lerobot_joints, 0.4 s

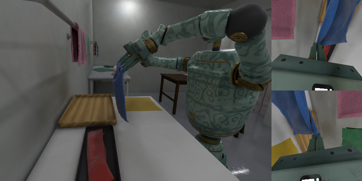R joints 97 27 -61 106 92 -121 14, 594 -107 322, 74 6 -67, 67 1 74, 4. L joints 133 27 -106 104 96 -81 15, 593 83 319, 74 -5 -67, -67 -1 -74, 5. Torso joints 298. Base. Camera 693 702 386, -23 -94 -26, -97 22 6
{"right_j1.pos": 97.4, "right_j2.pos": 27.4, "right_j3.pos": -60.8, "right_j4.pos": 105.5, "right_j5.pos": 92.1, "right_j6.pos": -121.4, "right_j7.pos": 14.1, "right_grip.pos": 4, "left_j1.pos": 133.5, "left_j2.pos": 26.9, "left_j3.pos": -106.4, "left_j4.pos": 103.8, "left_j5.pos": 95.9, "left_j6.pos": -81.1, "left_j7.pos": 14.9, "left_grip.pos": 4, "t1.pos": 297.9, "forward.pos": 0.0, "left.pos": 0.0, "turn_left.pos": 0.0}

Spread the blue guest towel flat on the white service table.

{"right_j1.pos": 97.4, "right_j2.pos": 27.4, "right_j3.pos": -60.8, "right_j4.pos": 105.6, "right_j5.pos": 92.0, "right_j6.pos": -121.5, "right_j7.pos": 14.1, "right_grip.pos": 5, "left_j1.pos": 133.5, "left_j2.pos": 26.9, "left_j3.pos": -106.4, "left_j4.pos": 103.9, "left_j5.pos": 95.8, "left_j6.pos": -81.1, "left_j7.pos": 15.0, "left_grip.pos": 5, "t1.pos": 297.9, "forward.pos": 0.0, "left.pos": -0.1, "turn_left.pos": 0.0}
